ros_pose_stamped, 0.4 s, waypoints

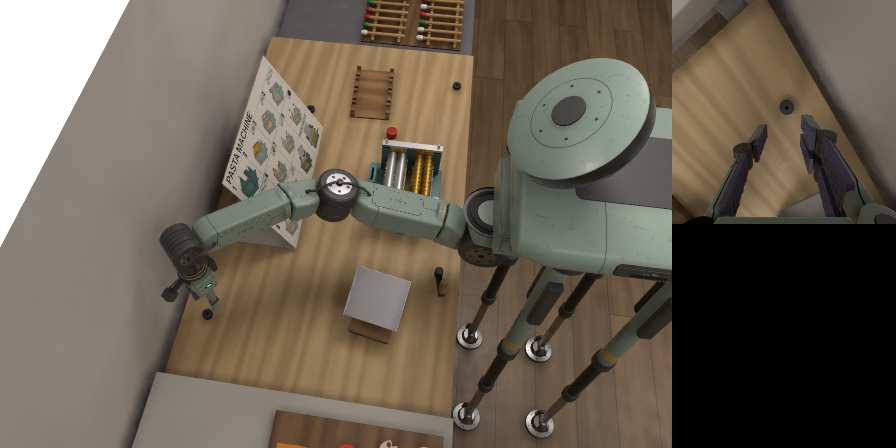R 850 212 88, -1 -1 -100, 82 -57 -1, 42. Base. Camera 427 766 1387, 10 -52 -85, -99 -16 -2
pose: {position: {x: 0.8503, y: 0.2116, z: 0.0878}, orientation: {x: -0.886, y: -0.464, z: 0.006, w: 0.000}}
gripper: {position: 0.0423}
base: {forward: 0.0000, left: 0.0000, turn_left: 0.000}

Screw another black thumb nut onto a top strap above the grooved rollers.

pose: {position: {x: 0.8633, y: 0.2235, z: 0.0298}, orientation: {x: -0.867, y: -0.499, z: 0.001, w: 0.000}}
base: {forward: -0.0001, left: -0.0002, turn_left: 0.000}
